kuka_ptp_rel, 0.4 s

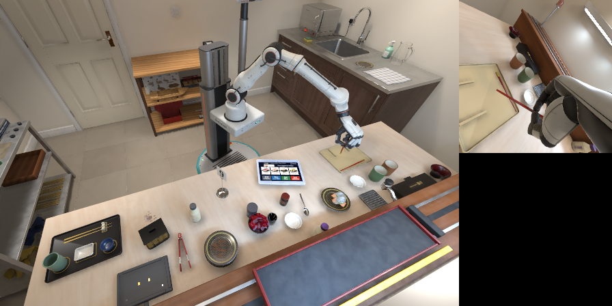R joints -21 30 86 -41 37 21, 752 208 166, 2 -20 -98, 99 16 -1, 0, tips 24 56 154, 26 77 156, 10 64 88, -15 61 80, -31 59 72. Torso joints 423. Base. Camera 964 -835 985, -53 45 -72, 65 76 0

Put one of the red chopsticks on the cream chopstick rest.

PTP_REL {A1 9.05, A2 -3.79, A3 1.01, A4 15.60, A5 -3.63, A6 -30.57}
